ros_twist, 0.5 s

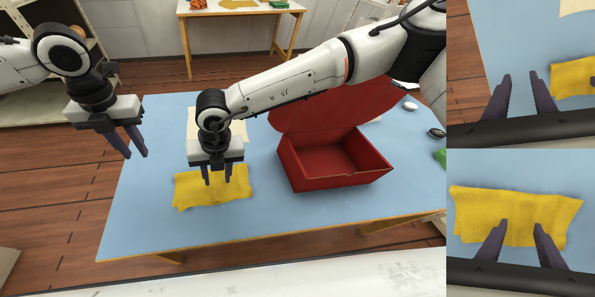R 379 -12 43, 0 0 -100, 4 -100 0, 50. L 438 207 128, 0 0 -100, 4 -100 0, 35. Base. Head -6 52. Camera 145 -7 488, 62 -6 -78, -10 -100 0

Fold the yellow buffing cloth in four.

right_twist: {linear: {x: 0.016, y: -0.121, z: -0.002}, angular: {x: 0.00, y: 0.00, z: 0.00}}
right_gripper: {position: 0.057}
left_twist: {linear: {x: 0.000, y: 0.000, z: 0.000}, angular: {x: 0.00, y: 0.00, z: 0.00}}
left_gripper: {position: 0.035}
cmd_vel: {linear: {x: 0.000, y: 0.000}, angular: {z: 0.000}}
head: {pan: 0.00, tilt: 0.00}
